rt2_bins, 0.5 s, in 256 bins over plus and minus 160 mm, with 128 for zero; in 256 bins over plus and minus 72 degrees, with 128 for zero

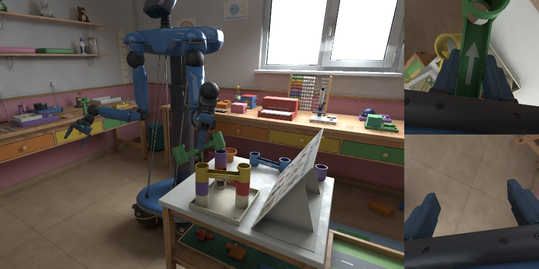R 453 -430 54, 53 -31 -79, 42 -72 56, 94. L 570 499 218, 46 4 -89, -73 -55 -40, 34. Base. Camera 1299 874 543, -85 -42 -32, -45 89 0

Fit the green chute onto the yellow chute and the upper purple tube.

0 128 128 128 128 128 128 0 118 153 145 91 134 188 255 128 128 128
